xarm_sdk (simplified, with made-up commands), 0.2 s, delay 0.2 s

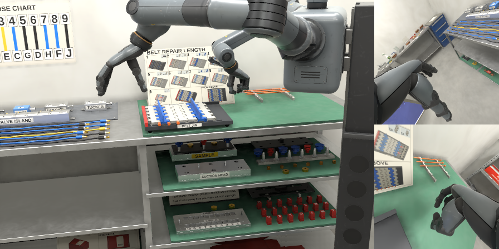R 414 -401 95, 5 2 -100, -54 -84 -4, 4, tips 17 32 108, 25 61 109, 6 44 75, -13 40 67. L 542 404 303, 0 0 -100, -92 -39 0, 96, tips 17 13 122, 29 -106 123, 6 -107 125, -18 -107 121. Base. Camera -86 1515 598, 35 -89 -31, -93 -35 -3
right.set_servo_cartesian([414.0, -400.6, 95.0, -177.5, -2.0, -32.9])
right.set_gripper_position(33)
right.move_thumb(17.5, 31.9, 107.8)
right.move_index(25.2, 60.7, 108.9)
right.move_middle(5.6, 43.5, 74.9)
right.move_ring(-13.1, 40.4, 66.9)
left.set_servo_cartesian([541.7, 403.5, 302.8, -179.9, -0.1, -67.2])
left.set_gripper_position(850)
left.move_thumb(16.9, 12.6, 122.0)
left.move_index(29.1, -106.0, 123.5)
left.move_middle(5.6, -106.9, 124.6)
left.move_ring(-18.0, -107.0, 121.0)
base.move(0.0, 0.0, 0.0)

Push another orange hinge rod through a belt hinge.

right.set_servo_cartesian([383.0, -495.0, 93.8, -181.5, -4.1, -20.4])
right.move_thumb(17.6, 32.0, 107.9)
right.move_index(25.1, 60.9, 109.0)
right.move_middle(5.6, 43.5, 75.0)
right.move_ring(-13.2, 40.4, 67.0)
